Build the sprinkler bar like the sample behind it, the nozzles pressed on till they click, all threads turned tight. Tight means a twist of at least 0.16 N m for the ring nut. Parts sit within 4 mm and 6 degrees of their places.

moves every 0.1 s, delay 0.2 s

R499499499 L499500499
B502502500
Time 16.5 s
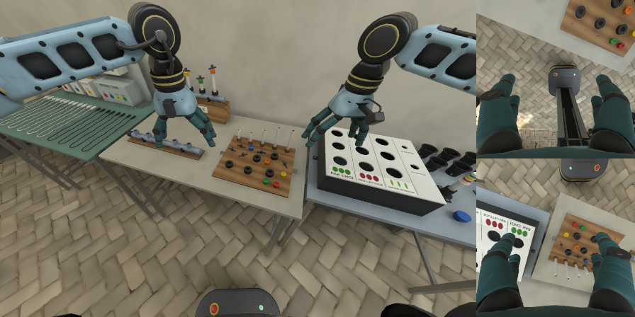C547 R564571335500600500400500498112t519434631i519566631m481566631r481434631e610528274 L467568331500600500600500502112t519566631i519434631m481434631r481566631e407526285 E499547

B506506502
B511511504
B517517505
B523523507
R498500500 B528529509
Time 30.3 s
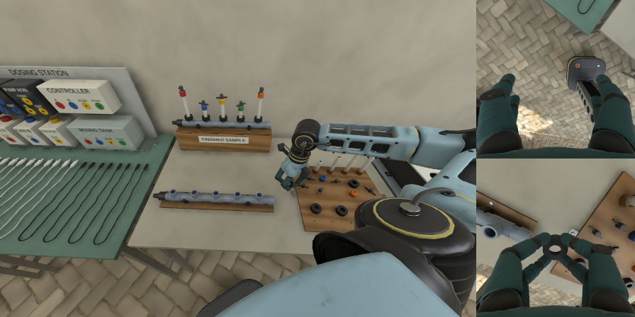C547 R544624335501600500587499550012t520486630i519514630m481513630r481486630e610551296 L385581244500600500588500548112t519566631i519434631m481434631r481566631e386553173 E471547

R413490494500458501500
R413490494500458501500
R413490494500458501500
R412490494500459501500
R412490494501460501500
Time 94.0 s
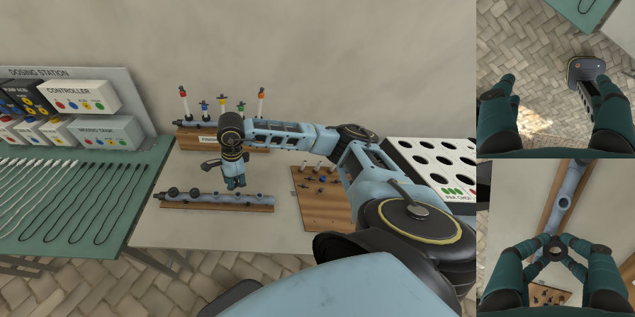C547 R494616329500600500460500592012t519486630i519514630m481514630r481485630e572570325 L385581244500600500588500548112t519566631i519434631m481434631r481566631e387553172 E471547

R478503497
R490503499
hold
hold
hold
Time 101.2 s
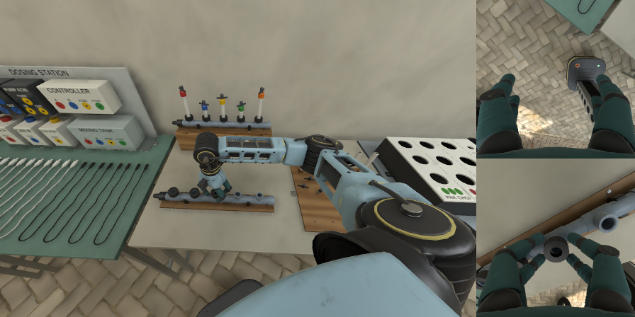C547 R481630328500600500591500459032t519476631i519525631m481524631r481476631e557579326 L385581244500600500588500548112t519566631i519434631m481434631r481566631e387553172 E471547

R501499500500419501500
R502500499499419500500
R501500500500418500500
R501500499500418500500
R501499500500418500500
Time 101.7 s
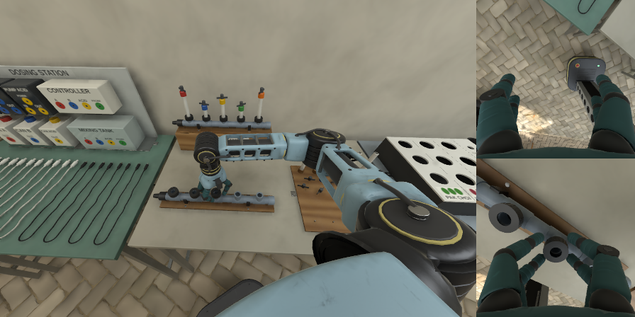C547 R481629328500600500577500564032t519476631i519525631m481524631r481476631e557575328 L385581244500600500588500548112t519566631i519434631m481434631r481566631e387553172 E471547

R501499500500418500500
R501499500499418500500
R501500499499422500500t500506500i500493500m500494500r500506500
R501500499499443500500t500512500i500487500m500488500r500512500
R501500500500467501500t500508500i500491500m500491500r500509500
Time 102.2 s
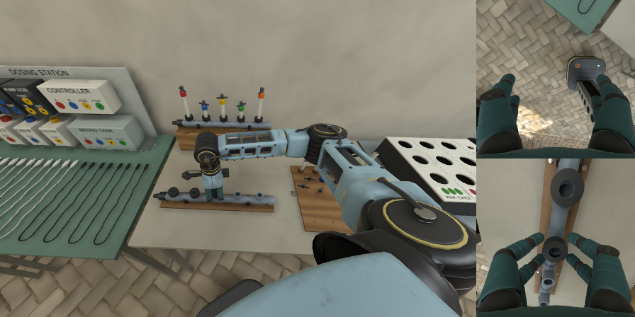C547 R481629328500600500476500597032t519476631i519525631m481524631r481476631e557571329 L385581244500600500587500548112t519566631i519434631m481434631r481566631e387553172 E471547

Rt500505498i500492497m500493498r500508497
Rt499508496i500486493m500487494r500516493
R501500500500499500500t499513494i500478489m500479490r500524488
R501499500500504500500m500479490r500524488
R501498500500525500500t500513495i500480491m500479491r500524489
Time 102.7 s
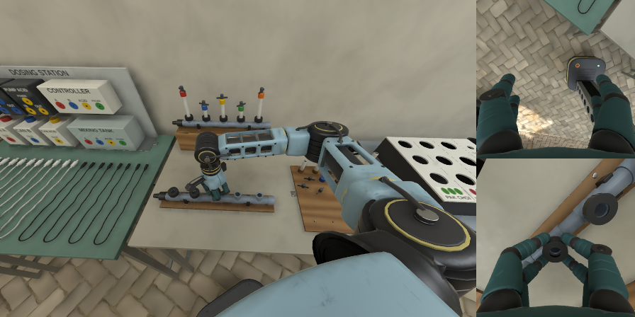C547 R481630328500600500432500573013t519486630i519514630m481515630r481483631e557570329 L385581244500600500587500548112t519566631i519434631m481434631r481566631e387553172 E471547

R501498500500549500500m500480491
R501498499500568500500
R501499499500577500500
R501499499500580500500
R501499499500581500500
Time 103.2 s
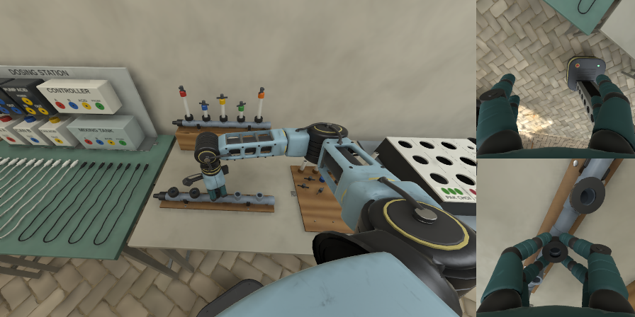C547 R481630328500600500466500594010t520487630i519513630m481514630r481485630e557571328 L385581244500600500588500548112t519566631i519434631m481434631r481566631e387553172 E471547

R501499499500582500500
R501499499500582500500
R501499499500582500500
R500499499500582500500
R500499500500582500500
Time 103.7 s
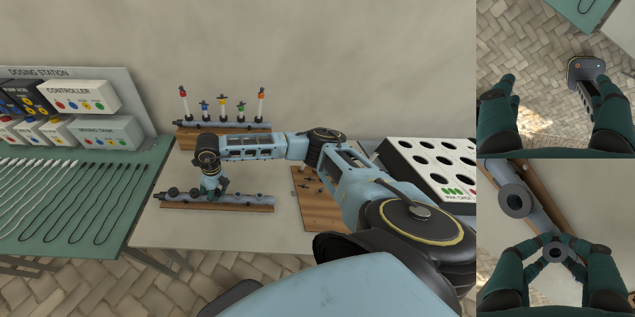C547 R481630328500600500569500572009t520488630i519513630m481514630r481485630e557575327 L385581244500600500588500548112t519566631i519434631m481434631r481566631e387553172 E471547

R500499500500582500500
R500499500500582500500t499511495i500479490m500479490
R500499500500582500500
R500499500500582500500
R500499500500582500500
